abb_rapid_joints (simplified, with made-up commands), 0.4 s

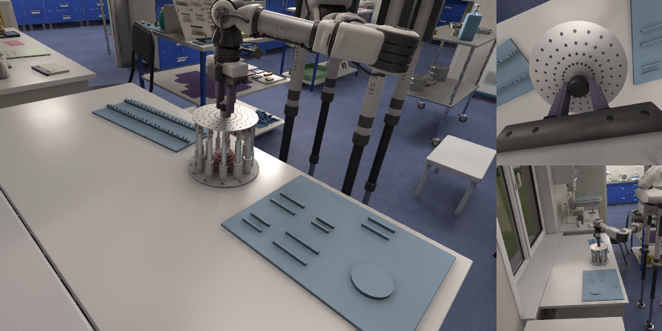R joints -60 90 84 128 86 95 117, 619 -23 193, 1 0 -100, 8 100 0, 31. Torso joints 647. Base. Camera 1184 569 529, -64 -56 -53, -69 72 7
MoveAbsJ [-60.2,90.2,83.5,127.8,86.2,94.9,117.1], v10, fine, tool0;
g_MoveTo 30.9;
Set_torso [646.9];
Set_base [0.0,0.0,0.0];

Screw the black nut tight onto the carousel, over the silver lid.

MoveAbsJ [-59.6,89.0,82.8,127.8,86.7,96.6,159.8], v20, fine, tool0;
g_MoveTo 0.0;
